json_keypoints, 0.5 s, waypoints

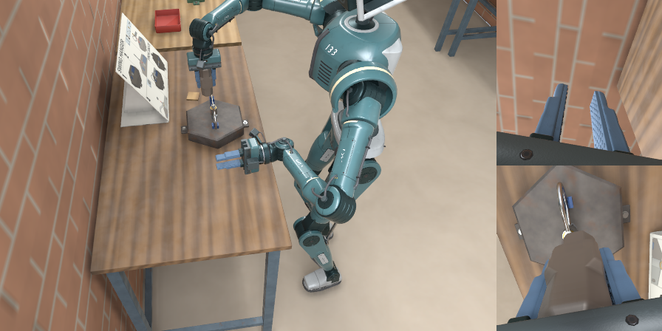R 516 -86 227, 0 1 -100, 98 19 0, 43. L 461 261 188, 97 24 0, -1 5 -100, 26. Base. Camera 392 1127 1138, -1 -67 -75, -100 2 0
{"right": {"points": [516.6, -87.1, 347.4, 485.5, -92.1, 227.4, 547.2, -80.4, 227.3]}, "left": {"points": [344.2, 233.2, 187.7, 460.6, 262.6, 165.0, 461.0, 260.3, 210.7]}, "base": [0.0, 0.0, 0.000]}

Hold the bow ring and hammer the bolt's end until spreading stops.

{"right": {"points": [515.6, -84.5, 352.2, 489.7, -89.4, 232.2, 541.5, -79.6, 232.2]}, "left": {"points": [343.3, 234.5, 187.4, 459.7, 263.9, 165.0, 460.1, 261.7, 210.7]}, "base": [-7.9, -13.4, -0.062]}
